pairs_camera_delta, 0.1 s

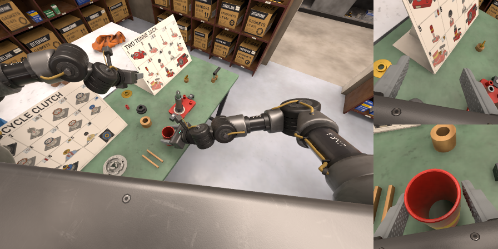R -90 46 668, -71 1 70, 44 -77 46, 70. L -243 -225 633, 13 -39 91, 99 14 -8, 71. Base. Camera 670, 0 -51 -86

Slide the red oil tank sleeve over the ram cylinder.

R: position x=+0 y=+0 z=+0 grip=-41 | base forward=+0 left=+0 turn_left=+0.0
